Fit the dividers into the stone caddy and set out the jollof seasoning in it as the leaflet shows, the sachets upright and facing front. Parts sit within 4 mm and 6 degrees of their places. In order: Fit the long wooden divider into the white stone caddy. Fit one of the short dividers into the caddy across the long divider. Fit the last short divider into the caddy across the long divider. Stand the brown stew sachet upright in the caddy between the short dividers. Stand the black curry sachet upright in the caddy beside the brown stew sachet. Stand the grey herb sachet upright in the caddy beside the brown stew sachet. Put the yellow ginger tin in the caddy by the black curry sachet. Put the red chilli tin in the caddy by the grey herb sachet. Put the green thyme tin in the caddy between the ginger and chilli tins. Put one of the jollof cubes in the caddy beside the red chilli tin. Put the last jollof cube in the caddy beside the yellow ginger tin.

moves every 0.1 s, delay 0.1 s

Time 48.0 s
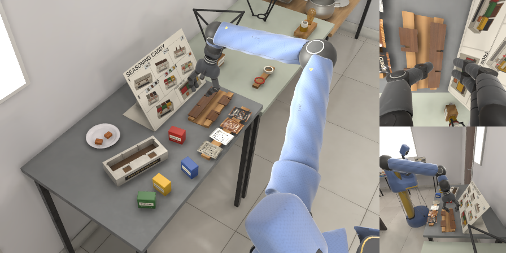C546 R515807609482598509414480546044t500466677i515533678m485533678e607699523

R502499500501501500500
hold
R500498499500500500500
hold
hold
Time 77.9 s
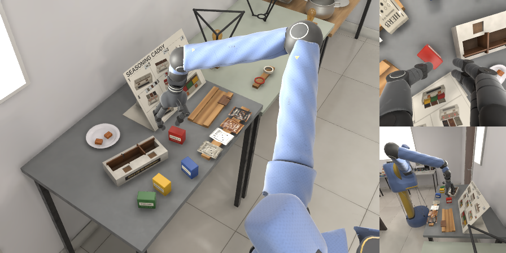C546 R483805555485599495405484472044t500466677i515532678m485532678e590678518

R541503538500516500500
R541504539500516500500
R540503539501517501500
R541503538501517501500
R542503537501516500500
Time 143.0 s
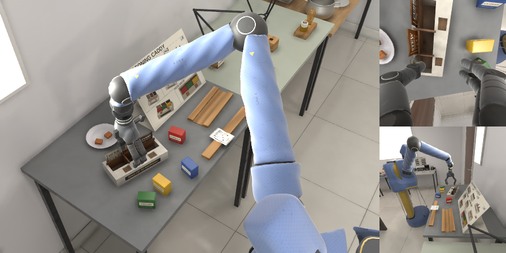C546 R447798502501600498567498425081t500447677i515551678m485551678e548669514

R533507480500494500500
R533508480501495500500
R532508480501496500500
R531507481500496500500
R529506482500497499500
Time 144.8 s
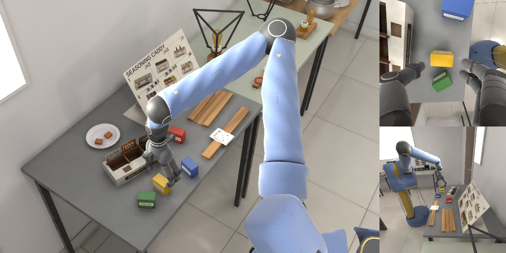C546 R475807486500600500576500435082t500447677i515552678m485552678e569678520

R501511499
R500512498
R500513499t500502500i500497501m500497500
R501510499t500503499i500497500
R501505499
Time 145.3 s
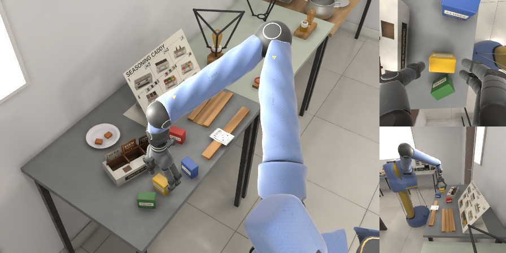C546 R475815487500600500576500435080t500448677i515551678m485551678e567682522

Rt500505500i500496500m500496500
Rt500500501i500499500m500499500
Rt500504500i500496500m500496500
Rt500505500i500495500m500495500
hold
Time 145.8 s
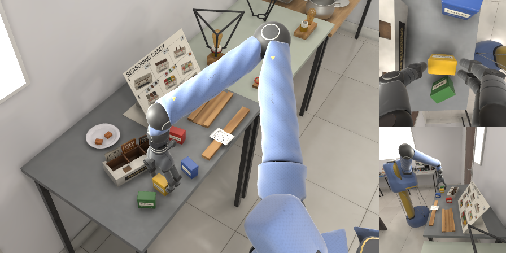C546 R475816487500600500576500435073t500451677i515547678m485547678e567682523

Rt500505500i500495500m500495500
Rt500501500i500495500m500495500
Rt500502500i500498500m500498500
Rt500508499i500495499m500495499
Rt500514497i500492498m500492498
Rt500516497i500490498m500490498
Rt500516497i500489498m500489498
Rt500515497m500488498
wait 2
R501489499
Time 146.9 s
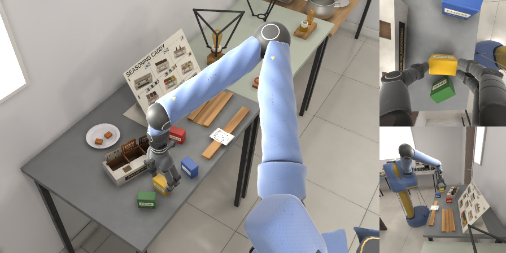C546 R475816487500600500576500435062t500458676i515542678m485542678e567682523

R500479501500499500500
R498476505500492500500
R495477511500483500500
R490478521500475500500
R486479530501470500500
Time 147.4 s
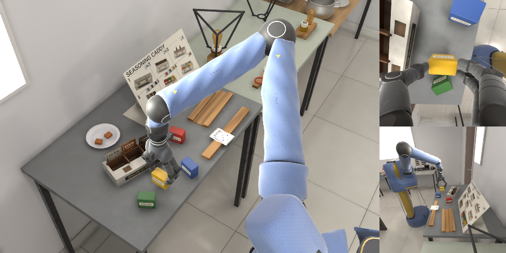C546 R474807489500600500584500446062t500458676i515542678m485542678e570678520

R485481534501468500500
R485483535500467500500
R487488536500467500500
R488493538501467500500
R490498538501467500500
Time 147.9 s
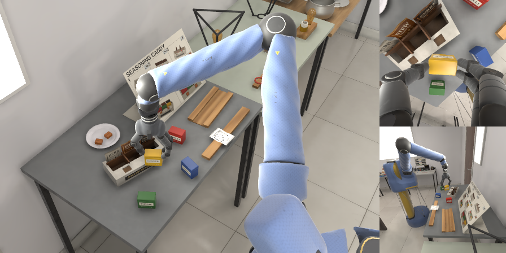C546 R466798509500600499600500504062t500458676i515542678m485542678e567670516

R492500536501469501500
R495501531501474501500
R496501524501480501500
R498500516501486501500
R499499509501492501500
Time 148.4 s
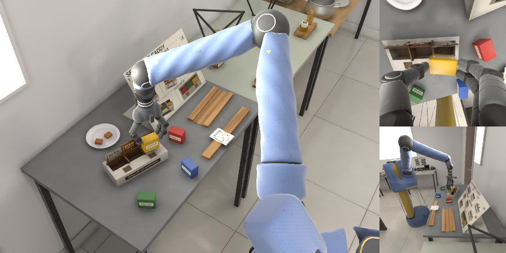C546 R461799527501600499584500555062t500458676i515542678m485542678e561667514

R500498503501496500500
hold
hold
hold
hold
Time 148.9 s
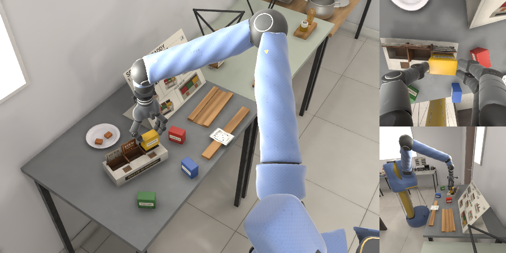C546 R460799530500600500579500562062t500458676i515542678m485542678e560666513

hold
R499501501
R498503503499499500500
R499506503
R500508501
R501510499
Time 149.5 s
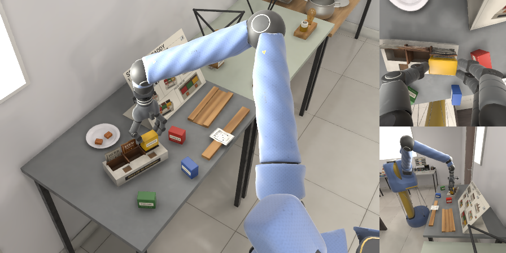C546 R459803532501600499578500562062t500458676i515542678m485542678e558668514

R501511498
R501514498
R500516499
R501514499
R501509499
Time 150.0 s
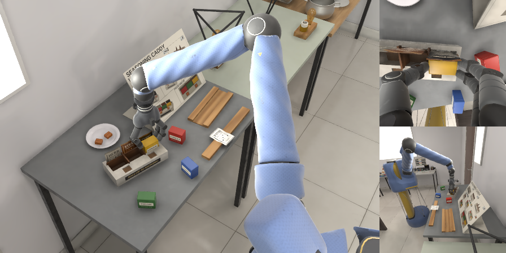C546 R459810532501600499578500562062t500458676i515542678m485542678e557671516

R501504499
R501499498500499501500
hold
R501498499
Rt500511498i500491499m500491499
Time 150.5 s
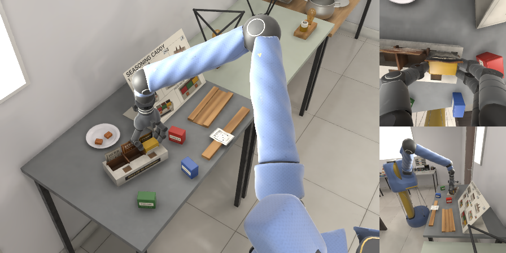C546 R460813531500600499578501563062t500458676i515542678m485542678e557673517

Rt500504500i500497500m500497500
Rt500499500i500501500m500501500
Rt500498500i500502500m500502500
Rt500497500i500503500m500503500
Rt500497500i500504500m500504500
Ri500503500m500503500
Rt500498500
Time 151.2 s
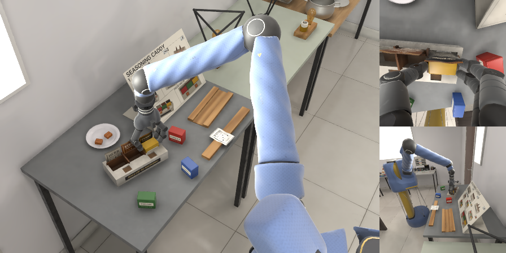C546 R460813532500600499578501563069t500454677i515545678m485545678e557673517

hold
Rt500499500
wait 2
R501488499
R502478500500501500500t500496500i500504500m500504500
R507474502500507500500t500494500i500505500m500505500
R513476505500515500500t500495500
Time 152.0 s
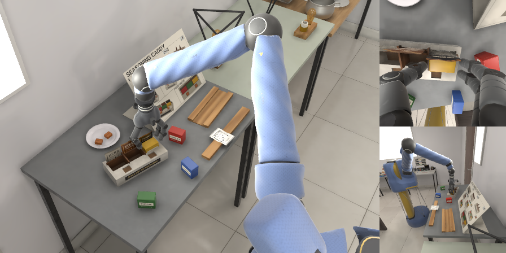C546 R460807532500600499579501561076t500450677i515549678m485548678e560670516

R522478510500523500500
R530479515500529499500
R535484519501532499500
R535492521501533499500
R532504522500532499500
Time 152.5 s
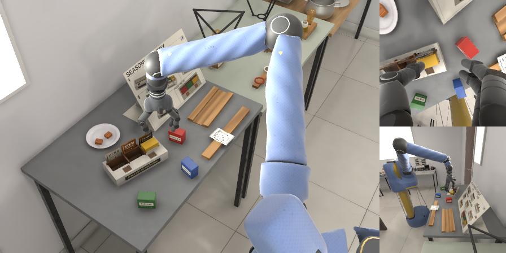C546 R475797540499600500599501515082t500447677i515552678m485551678e579673517

R528513522500530499500
R522516518501525499500
R516515513501519499500
R511510508501513499500
R507505504501508499500
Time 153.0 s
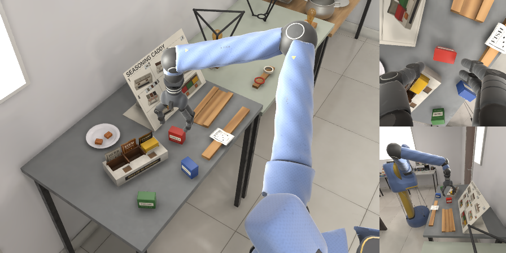C546 R486804550499600499595501469082t500447677i515552678m485551678e587680520

R503501501501504499500
R501499500
hold
hold
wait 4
R500503499500502500500
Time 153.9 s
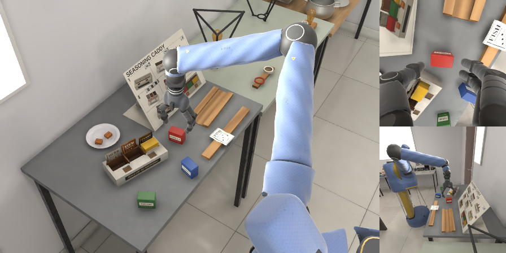C546 R488805552500600500593500462082t500447677i515552678m485551678e587681520

R500508500500504501500
R501510500500503501500
R501510499500501500500
R500512498
R500513498t500503500i500497500m500498500
